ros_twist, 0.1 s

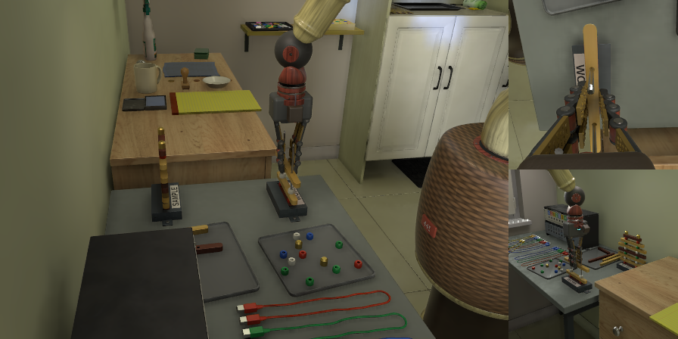R 502 -175 889, -2 0 -100, 100 6 -2, 14. Base. Camera 735 781 1384, -14 -88 -46, -99 14 3

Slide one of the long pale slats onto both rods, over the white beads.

twist: {linear: {x: -0.005, y: 0.002, z: -0.049}, angular: {x: -0.01, y: -0.03, z: 0.00}}
gripper: {position: 0.000}
cmd_vel: {linear: {x: 0.000, y: 0.000}, angular: {z: 0.00}}
